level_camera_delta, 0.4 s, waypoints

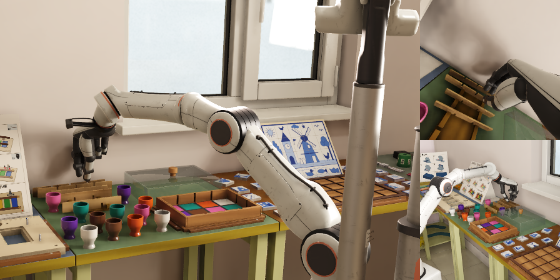R -351 532 1846, -6 99 13, -48 -14 86, 12, tips 21 50 177, 33 83 178, 9 83 178, -14 57 94, -30 56 85. Base. Camera 1382, 1 22 98, 100 -4 0

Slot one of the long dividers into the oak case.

R498534499500500500501t500500500i500500500m500500500r500500500l500500501 B500500500
